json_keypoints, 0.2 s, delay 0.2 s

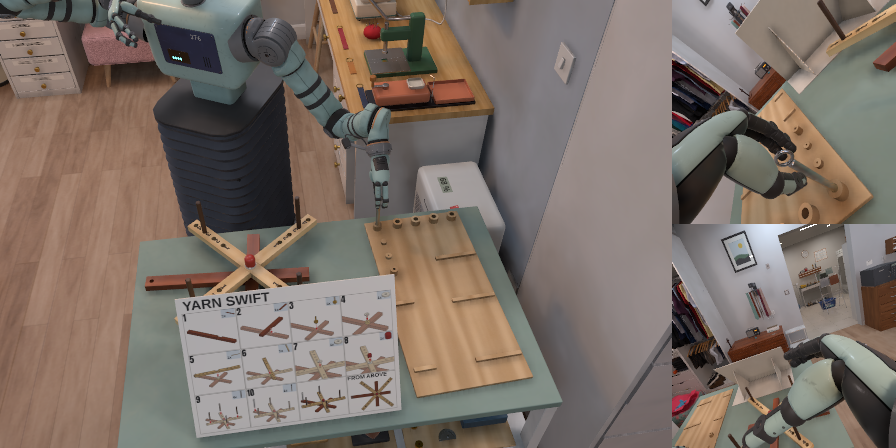R 342 72 499, -2 91 -42, 100 4 4, 81, tips 13 -10 103, 18 89 104, 3 90 105. L 291 630 109, 16 10 -98, -84 -51 -19, 23, tips 13 -21 104, 21 -56 105, 5 -58 105. Base. Camera 1385 941 1185, -65 -26 -72, -36 93 -1
{"right": {"points": [344.0, -37.0, 548.6, 291.9, 70.3, 496.6, 392.4, 73.9, 500.6], "thumb": [12.6, -10.3, 103.3], "index": [17.8, 89.0, 104.3], "middle": [3.4, 89.6, 105.3]}, "left": {"points": [271.4, 618.5, 226.5, 272.9, 619.2, 104.6, 309.0, 641.4, 112.8], "thumb": [12.5, -21.3, 104.5], "index": [20.5, -56.1, 105.4], "middle": [5.2, -58.0, 105.0]}, "base": [0.0, 0.0, 0.000]}

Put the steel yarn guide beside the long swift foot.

{"right": {"points": [343.9, -36.8, 548.7, 291.8, 70.5, 496.7, 392.2, 74.1, 500.7]}, "left": {"points": [272.2, 618.0, 219.2, 279.3, 623.4, 98.6, 303.3, 638.1, 104.1], "thumb": [12.6, -28.5, 104.5], "index": [19.9, -48.0, 105.0], "middle": [5.2, -49.5, 105.1]}}
